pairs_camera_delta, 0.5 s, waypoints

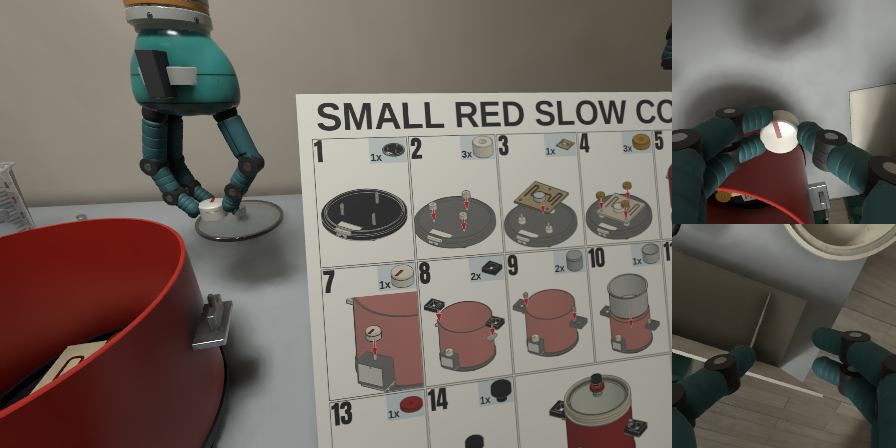R 325 -163 240, 0 88 48, 86 -25 45, 40, tips 0 -29 145, 12 27 147, -12 28 146. L -131 -26 282, 0 88 48, 99 5 -9, 17, tips 0 17 144, 12 -16 145, -12 -19 146. Base. Head -8 29. Camera 273, 0 -88 -48

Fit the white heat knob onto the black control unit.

R: position x=+0 y=+0 z=+0 grip=+1 thumb thumb_x=+0 thumb_y=+0 thumb_z=+0 index index_x=+0 index_y=+0 index_z=+0 middle middle_x=+0 middle_y=+1 middle_z=+0 | L: position x=-11 y=-23 z=-43 rotation rx=-0.2 ry=-51.8 rz=-27.7 grip=-15 thumb thumb_x=+0 thumb_y=-20 thumb_z=-9 index index_x=+0 index_y=+14 index_z=-6 middle middle_x=+0 middle_y=+19 middle_z=-7 | base forward=+0 left=+0 turn_left=+0.0
